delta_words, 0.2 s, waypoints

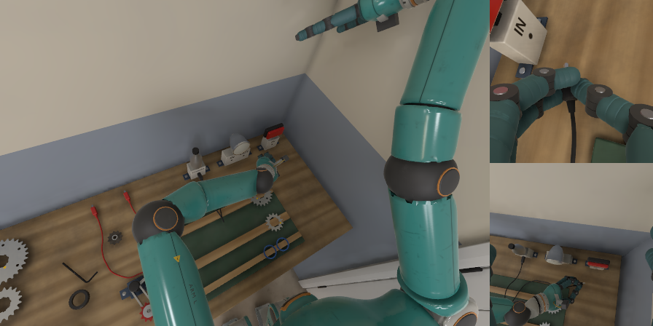R 209 243 496, -49 75 46, 74 8 66, 126, tips 0 -75 146, 12 74 147, -12 74 147. L 213 719 444, 34 66 67, 61 39 -69, 0, tips 0 8 143, 12 -1 142, -12 -13 147. Camera 771, 13 85 51, 99 -16 0

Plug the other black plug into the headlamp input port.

R near 1 cw 1 L left 20 up 20 ccw 6t500490495i500501500m500516493
